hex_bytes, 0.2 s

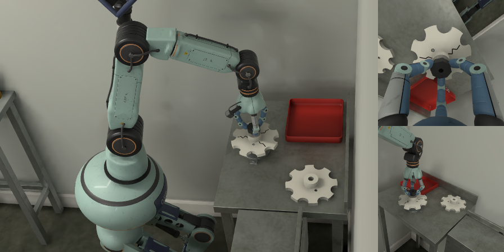R -3 1318 1434, -1 100 -1, -14 0 99, 35, tips 0 -25 146, 22 13 146, -22 13 146. Camera 1425, -11 66 74, 99 16 0

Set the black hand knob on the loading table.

8008008007EE7F72BDDC0800800800800800800800800800
